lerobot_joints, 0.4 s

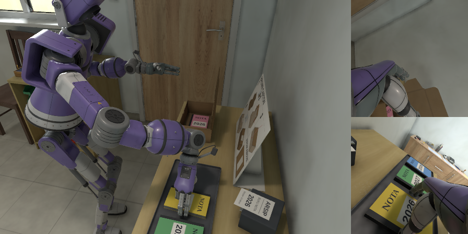R joints 85 47 -89 71 51 -94 137, 496 -418 25, 0 -2 -100, -28 -96 2, 96, tips 15 -12 123, 24 106 124, 6 106 125, -10 41 66. L joints -13 28 12 135 26 -14 111, 415 227 236, 68 -72 13, -73 -64 26, 96, tips 15 12 123, 21 -106 124, 4 -106 125, -13 -107 122. Torso joints 469. Base. Camera 462 -975 774, -1 82 -57, 100 1 0
{"right_j1.pos": 85.3, "right_j2.pos": 46.8, "right_j3.pos": -89.2, "right_j4.pos": 70.8, "right_j5.pos": 51.4, "right_j6.pos": -94.4, "right_j7.pos": 137.1, "right_grip.pos": 100, "right_thumb_x.pos": 15.1, "right_thumb_y.pos": -11.9, "right_thumb_z.pos": 123.1, "right_index_x.pos": 23.8, "right_index_y.pos": 105.8, "right_index_z.pos": 124.1, "right_middle_x.pos": 6.2, "right_middle_y.pos": 106.5, "right_middle_z.pos": 124.9, "right_ring_x.pos": -10.1, "right_ring_y.pos": 40.7, "right_ring_z.pos": 65.7, "left_j1.pos": -13.2, "left_j2.pos": 28.1, "left_j3.pos": 11.7, "left_j4.pos": 135.4, "left_j5.pos": 25.7, "left_j6.pos": -13.8, "left_j7.pos": 111.0, "left_grip.pos": 100, "left_thumb_x.pos": 15.0, "left_thumb_y.pos": 12.0, "left_thumb_z.pos": 123.1, "left_index_x.pos": 21.1, "left_index_y.pos": -105.6, "left_index_z.pos": 124.2, "left_middle_x.pos": 4.0, "left_middle_y.pos": -106.2, "left_middle_z.pos": 125.3, "left_ring_x.pos": -12.6, "left_ring_y.pos": -106.9, "left_ring_z.pos": 121.5, "t1.pos": 469.5, "forward.pos": 0.0, "left.pos": 0.0, "turn_left.pos": 0.0}

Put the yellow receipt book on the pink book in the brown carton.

{"right_j1.pos": 84.3, "right_j2.pos": 46.1, "right_j3.pos": -89.1, "right_j4.pos": 69.5, "right_j5.pos": 51.0, "right_j6.pos": -93.3, "right_j7.pos": 137.2, "right_grip.pos": 100, "right_thumb_x.pos": 15.1, "right_thumb_y.pos": -12.3, "right_thumb_z.pos": 123.2, "right_index_x.pos": 23.8, "right_index_y.pos": 106.0, "right_index_z.pos": 124.7, "right_middle_x.pos": 6.2, "right_middle_y.pos": 106.5, "right_middle_z.pos": 124.8, "right_ring_x.pos": -10.1, "right_ring_y.pos": 40.6, "right_ring_z.pos": 65.1, "left_j1.pos": -13.2, "left_j2.pos": 28.1, "left_j3.pos": 11.7, "left_j4.pos": 135.4, "left_j5.pos": 25.6, "left_j6.pos": -13.8, "left_j7.pos": 111.0, "left_grip.pos": 100, "left_thumb_x.pos": 15.0, "left_thumb_y.pos": 12.0, "left_thumb_z.pos": 123.1, "left_index_x.pos": 21.1, "left_index_y.pos": -105.6, "left_index_z.pos": 124.2, "left_middle_x.pos": 4.0, "left_middle_y.pos": -106.2, "left_middle_z.pos": 125.3, "left_ring_x.pos": -12.6, "left_ring_y.pos": -106.9, "left_ring_z.pos": 121.5, "t1.pos": 469.5, "forward.pos": 0.0, "left.pos": 0.1, "turn_left.pos": 0.0}
